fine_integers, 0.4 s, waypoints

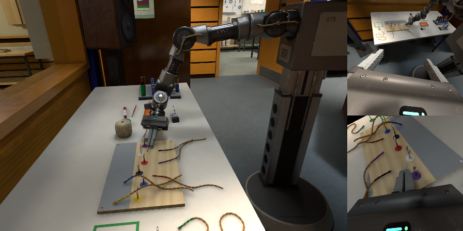R 334 -773 15, 78 -12 -62, -16 -99 0, 3. L 540 60 457, -21 -82 -53, -96 28 -7, 110. Camera 1092 -618 492, -91 -7 -42, -6 100 -2
33419,-77334,1528,27552,-2236,13430,321,53957,5968,45703,13108,-18267,8005,11000

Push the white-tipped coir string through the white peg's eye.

33183,-76530,2297,27269,-2995,13293,0,53968,5968,45700,13107,-18267,8007,11000
